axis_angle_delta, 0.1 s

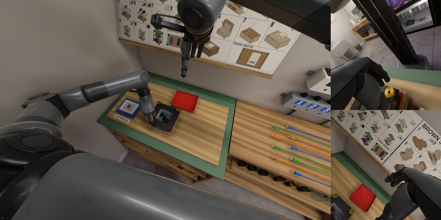R 503 49 454, 0 0 -100, 100 0 0, 96, tips 17 -13 122, 29 106 123, 6 107 125, -18 107 121. L 431 214 123, 0 -1 -100, 78 62 0, 37, tips 17 -20 124, 26 -73 125, 6 -73 124, -13 -40 66. Base. Head 16 56. Camera 119 20 713, 54 15 -83, 28 -96 0

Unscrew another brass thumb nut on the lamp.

right position: 0.0 0.0 0.0
left position: -0.1 -0.4 -0.1; rotation: 0.04 0.01 -1.00 12.5; gripper: 3.7; thumb: 0.0 0.0 0.0; index: 0.0 0.0 0.0; middle: 0.0 0.1 0.0; ring: 0.0 0.0 0.0
base: 0.0 0.0 0.0
